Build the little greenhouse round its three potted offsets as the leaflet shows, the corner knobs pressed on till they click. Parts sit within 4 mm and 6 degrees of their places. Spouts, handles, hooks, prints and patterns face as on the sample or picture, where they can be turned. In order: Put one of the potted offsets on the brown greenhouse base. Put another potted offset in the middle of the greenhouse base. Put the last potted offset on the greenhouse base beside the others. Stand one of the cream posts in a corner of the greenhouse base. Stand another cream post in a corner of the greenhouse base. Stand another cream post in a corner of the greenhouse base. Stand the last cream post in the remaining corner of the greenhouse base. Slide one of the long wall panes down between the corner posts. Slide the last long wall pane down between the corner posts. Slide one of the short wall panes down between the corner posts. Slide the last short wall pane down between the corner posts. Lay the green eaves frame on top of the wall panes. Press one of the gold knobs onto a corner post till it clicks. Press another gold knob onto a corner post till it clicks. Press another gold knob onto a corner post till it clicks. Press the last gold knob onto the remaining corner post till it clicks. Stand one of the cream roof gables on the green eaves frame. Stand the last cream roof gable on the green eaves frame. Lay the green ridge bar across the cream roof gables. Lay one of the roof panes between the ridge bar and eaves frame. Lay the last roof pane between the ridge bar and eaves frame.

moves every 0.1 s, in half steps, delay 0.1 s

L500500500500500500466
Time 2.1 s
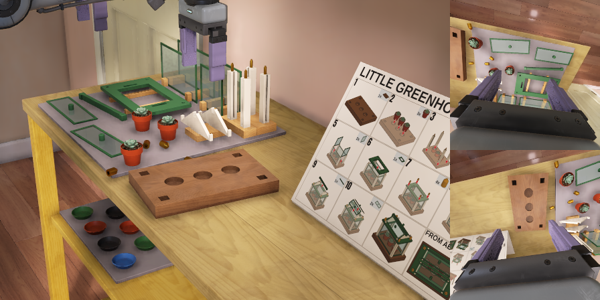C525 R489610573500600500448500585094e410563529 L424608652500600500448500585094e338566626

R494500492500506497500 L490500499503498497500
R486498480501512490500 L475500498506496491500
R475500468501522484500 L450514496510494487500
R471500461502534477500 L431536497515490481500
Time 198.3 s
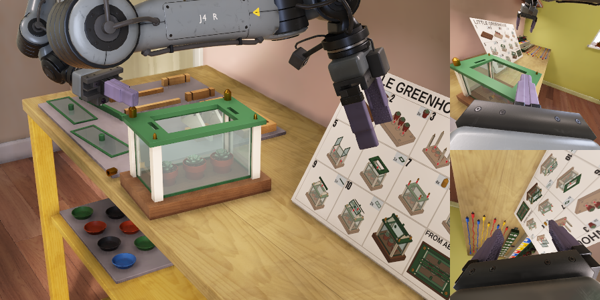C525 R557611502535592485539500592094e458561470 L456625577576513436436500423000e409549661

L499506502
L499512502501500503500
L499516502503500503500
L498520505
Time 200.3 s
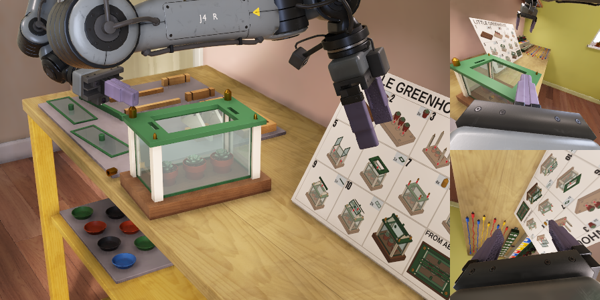C525 R557611502535592485539500592094e458561470 L456625577576514436436499423000e410549661

L508478530488480521500
L517494545483470532500e483478519
L521506551478466539500
L524514550476462540500
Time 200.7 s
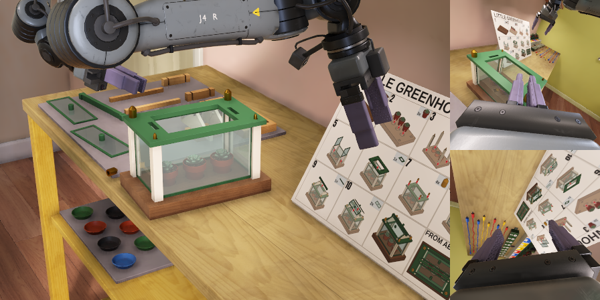C525 R557611502535592485539500592094e458561470 L459621584582523448452480415020e407545666

L522520545475462541500
L521524540473462541500
L522526538473462541500
L518526532474462539500
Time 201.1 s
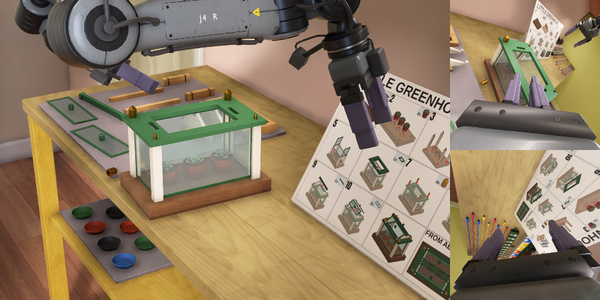C525 R557611502535592485539500592094e458561470 L464626594585542467489452413022e403542667

L519526531472462538500
L519528526472460538500
L520530524472460538500
L520530520470460537500
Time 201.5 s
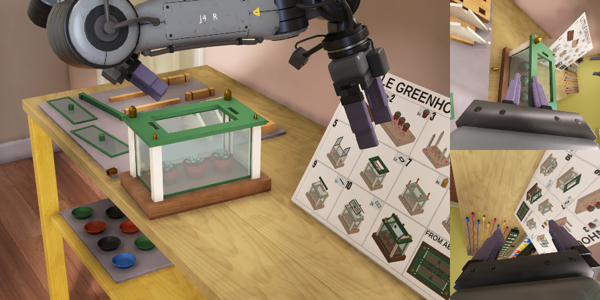C525 R557611502535592485539500592094e458561470 L468632601577560480530437428022e402540668

L520530520473460536500
L519532515473458536500
L518532513473458536500
L517532510474458534500
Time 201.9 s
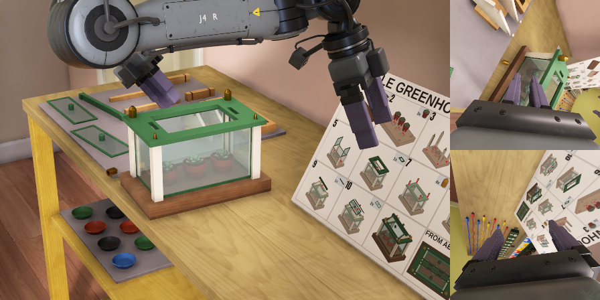C525 R557611502535592485539500592094e458561470 L472639605563577488567438458022e403541668

L517534510476456535500
L515536505476456535500
L516536503476458535500
L515538500477456538500
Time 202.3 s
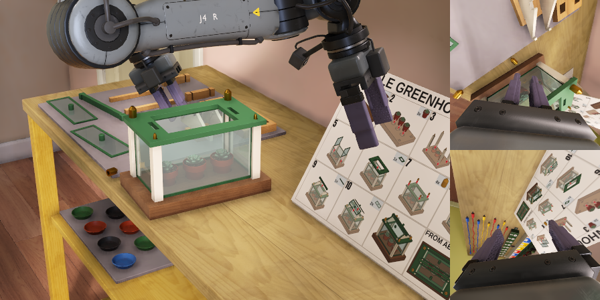C525 R557611502535592485539500592094e458561470 L476647606544589490589455495022e406544667

L513542499478456539500
L512544497478458539500
L509546495482462536500
L505544494483466532500
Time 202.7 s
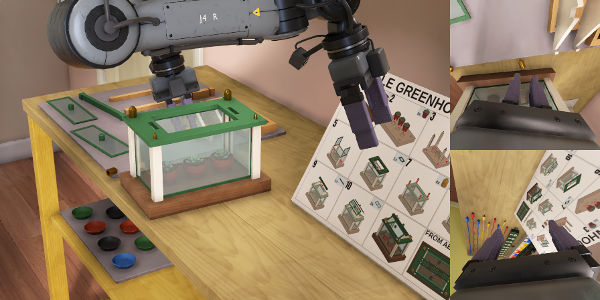C525 R557611502535592485539500592094e458561470 L479657606521597486594484531022e410549661

L498538495489478524500
L497528497494490513500
L498516499498496505500
hold
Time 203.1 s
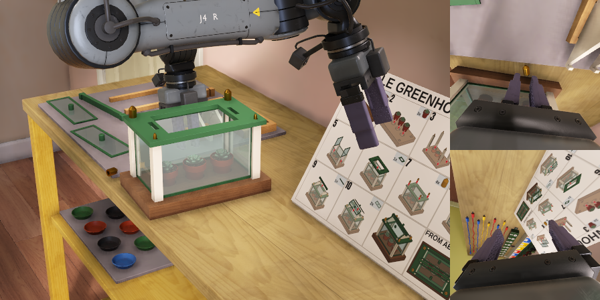C525 R557611502535592485539500592094e458561470 L479664605509598481589500545022e414555653

hold
hold
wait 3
L502510501500494500500
L502520501501490498500
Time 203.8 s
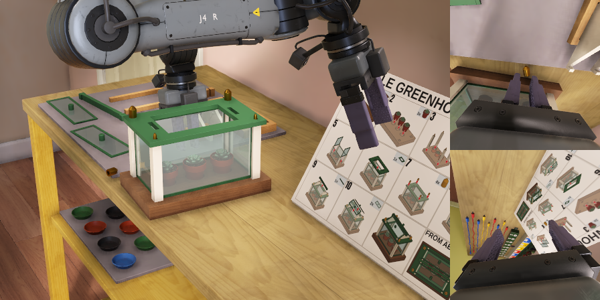C525 R557611502535592485539500592094e458561470 L479665605509598481589500546022e414556653

L503522499501492498500
L503518499500494500500
L504518502
L502518501
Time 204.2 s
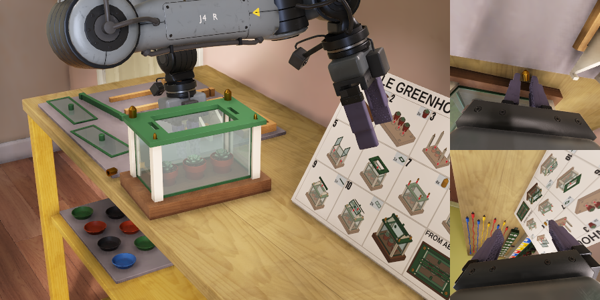C525 R557611502535592485539500592094e458561470 L480669605511598482586500551022e415557650

L500516500
L498516499
hold
L500502500
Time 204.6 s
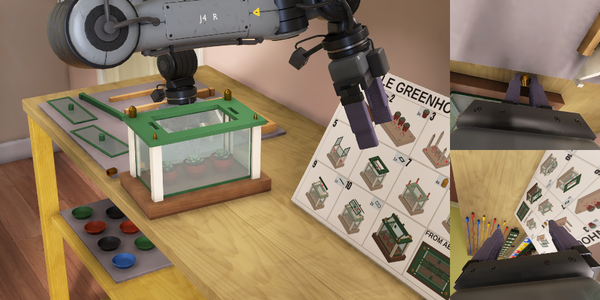C525 R557611502535592485539500592094e458561470 L480673605511598482586500551022e417558649

hold
hold
hold
L500500500500500500489
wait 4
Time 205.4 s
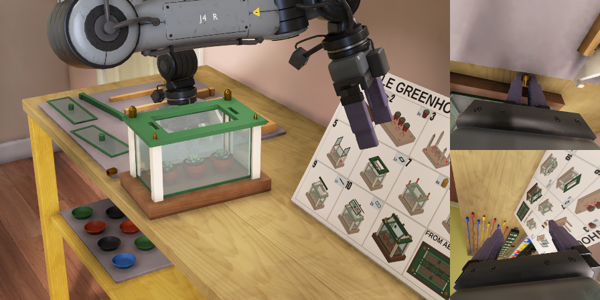C525 R557611502535592485539500592094e458561470 L480673605511598482586500551015e417558649

hold
L500500500500500500495
L500500500500500500504
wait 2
L500486500
L498472504
L490476517500498500500
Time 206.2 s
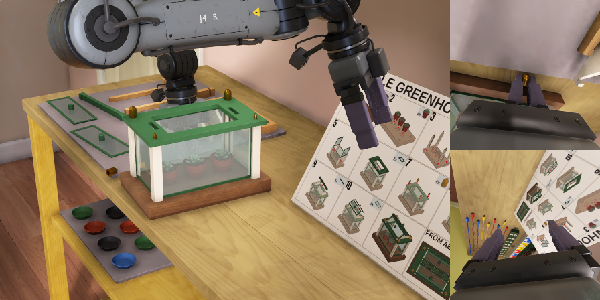C525 R557611502535592485539500592094e458561470 L480672605511598482586500551015e416558649

L482486531502498501500
L474492543
L469496550500500500500
L474502543498500499500
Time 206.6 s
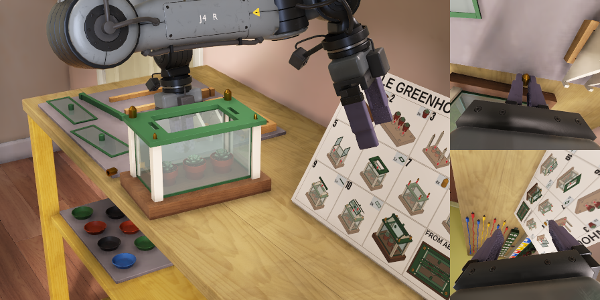C525 R557611502535592485539500592094e458562470 L476668612510598483585500552015e412554654

L481510527
L491514511
L497516503
hold
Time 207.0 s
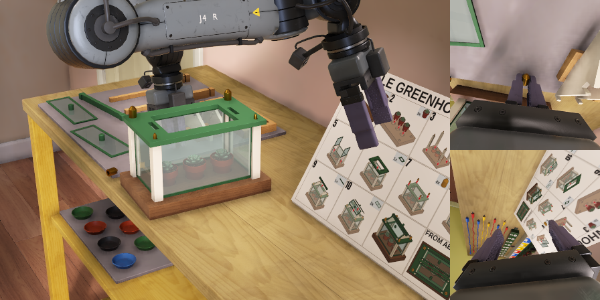C525 R557611502535592485539500592094e458561470 L472669618511598482585500552015e410552657

L503502499
hold
hold
L500500500500502500510
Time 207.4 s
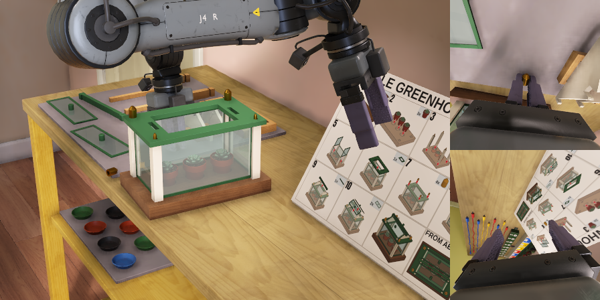C525 R557611502535592485539500592094e458561470 L472671618511598482585500552015e411552657

L500500500500502500509
hold
hold
hold
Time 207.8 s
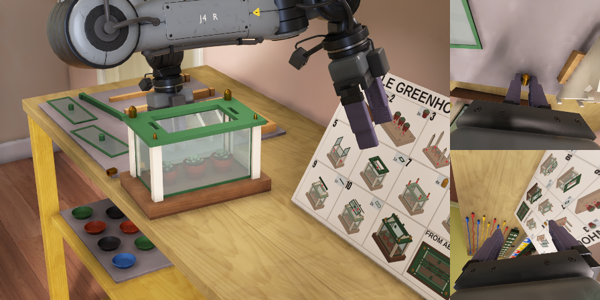C525 R557611502535592485539500592094e458561470 L472671618511598482586500551025e411552657

hold
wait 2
L500478500
L500456500499498497497
L502446501496488489500
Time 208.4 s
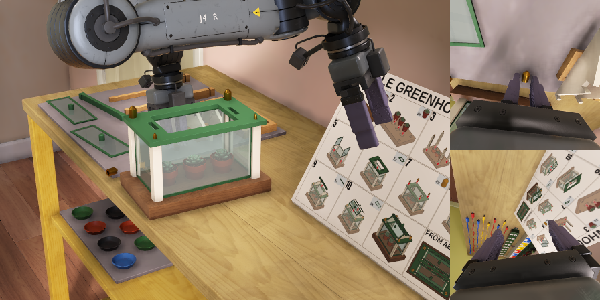C525 R557611502535592485539500592094e458562470 L472667618511598482586500551024e410552658

L504446500491480481500
L503450499489476480500
L501460503487476481500
L493492506485482489500
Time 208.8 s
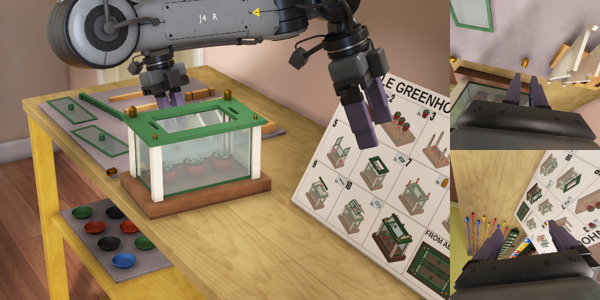C525 R557611502535592485539500592094e458562470 L473656618526594479576493564021e401544662

L488522508484488497500
L493536506487494501500
L497536503490498502500
L498522499
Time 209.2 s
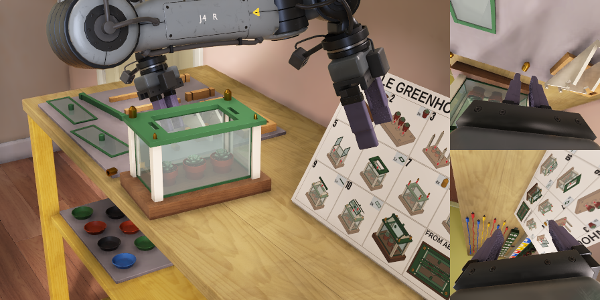C525 R557611502535592485539500592094e458561470 L471660620531591471571499570021e399543661

hold
L497500501
hold
hold
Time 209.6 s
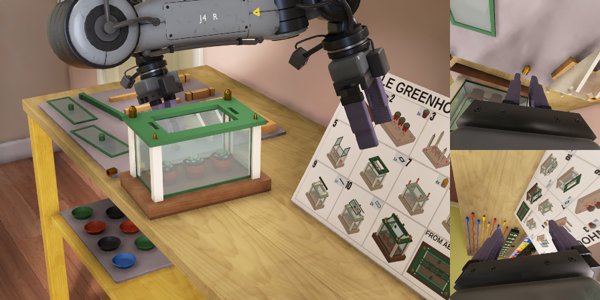C525 R557611502535592485539500592094e458561470 L471662620530590470571500570021e400545661

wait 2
L500504500500506500500
L499506502500514500500
L500508504500524500500
L500510504500528500500
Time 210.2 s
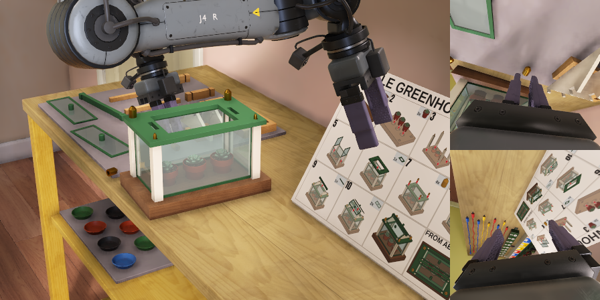C525 R557611502535592485539500592094e458561470 L470663620529590468574500567021e401545662

L502510501500526500500
L500510500500520500500
L499514502500512500500
L501520503
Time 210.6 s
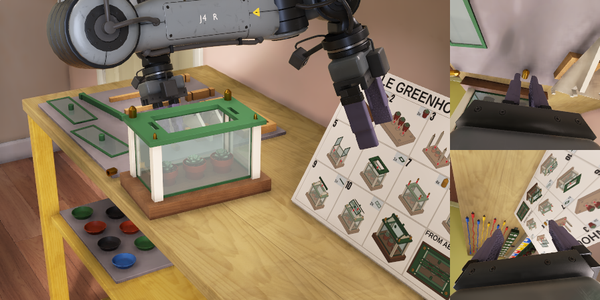C525 R557611502535592485539500592094e458561470 L471665620522590464586500551021e407546664

L502522501
L500520500
L500512500
hold
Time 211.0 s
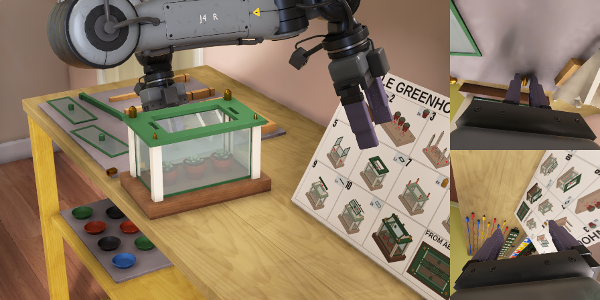C525 R557611502535592485539500592094e458561470 L471670621521590463587500550021e410549663

L500500500
L500500500500500500479
hold
hold
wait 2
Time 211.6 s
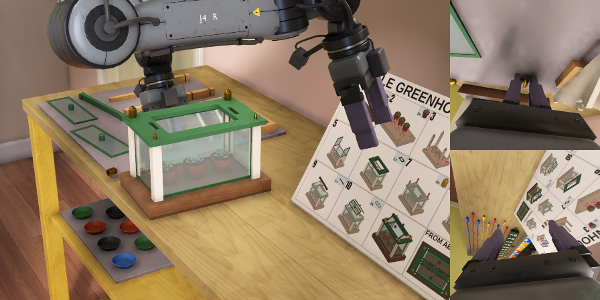C525 R557611502535592485539500592094e458561470 L471670621521590463587500550015e410549662

hold
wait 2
L500478500503504497500
L502456501510508493500
L506442501520516485500
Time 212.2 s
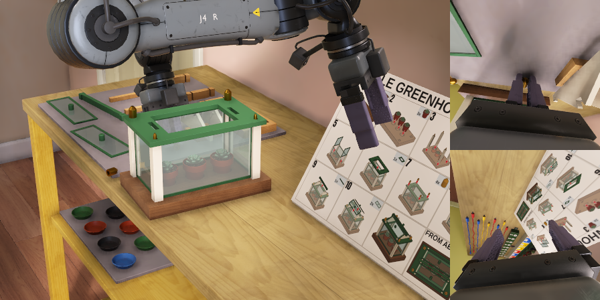C525 R557611502535592485539500592094e458562470 L471668620522591464587498549015e409548663

L516434494530526476500
L521430487536532472500
L524430485538536469500
L528434482539538467500
